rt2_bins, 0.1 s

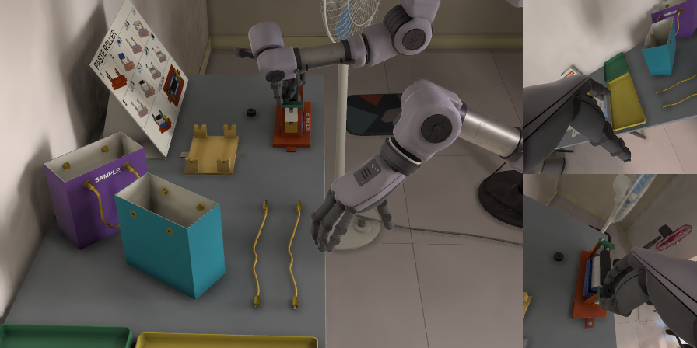R 356 -404 133, 0 0 -100, -64 -77 0, 22, tips 14 26 124, 22 64 125, 5 63 126, -12 43 55, -28 40 51. L 400 321 287, 0 0 -100, -100 0 0, 96, tips 15 12 123, 26 -105 124, 5 -106 125, -16 -106 122, -40 -102 103. Base. Camera 697 1205 1041, -14 -81 -57, -98 19 -3

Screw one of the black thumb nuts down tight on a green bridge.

0 128 128 127 128 128 162 180 128 124 128 128 131 128 128 131 128 128 128 128 128 128 128 128 128 128 128 128 128 0 128 128 128 128 128 128 128 128 128 128 128 128 128 128 128 128 128 128
